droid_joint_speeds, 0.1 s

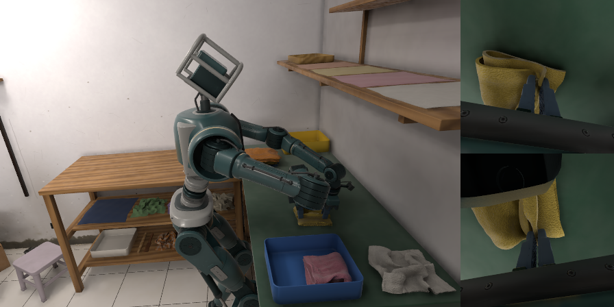R joints 76 37 -103 116 -115 67 -89, 375 -87 35, 10 14 -99, -10 -98 -15, 5. L joints 76 -20 -102 38 87 -86 -127, 472 -102 31, -8 16 -98, -12 -98 -15, 8. Torso joints 390. Base. Camera 40 -1087 723, 6 93 -36, 99 -9 -7

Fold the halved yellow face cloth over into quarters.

[0.00, 0.02, 0.00, 0.02, 0.00, -0.01, 0.00, 1.00, 0.00, -0.02, 0.00, 0.00, 0.00, -0.01, 0.01, 0.96, -0.001, 0.000, 0.000, 0.00]
